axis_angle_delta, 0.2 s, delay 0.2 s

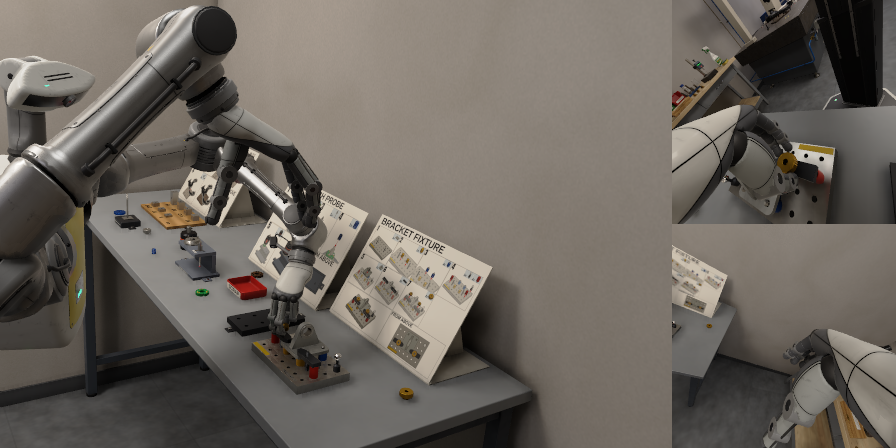R 399 -396 541, 0 0 -100, 100 0 0, 104, tips 9 -10 133, 25 112 135, 7 113 135, -11 113 131. L 549 205 79, -1 1 -100, 47 88 1, 32, tips 15 -27 134, 26 -74 135, 7 -75 135, -11 -43 70. Base. Camera 275 -1263 815, 24 92 -31, 97 -23 7

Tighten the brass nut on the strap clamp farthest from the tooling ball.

right position: 0.0 0.0 0.0
left position: -0.1 0.1 0.1; rotation: -0.02 -0.02 1.00 37.1; gripper: 3.1; thumb: 0.0 0.0 0.0; middle: 0.0 0.0 0.0; ring: 0.0 0.0 0.1
base: 0.0 0.0 0.0
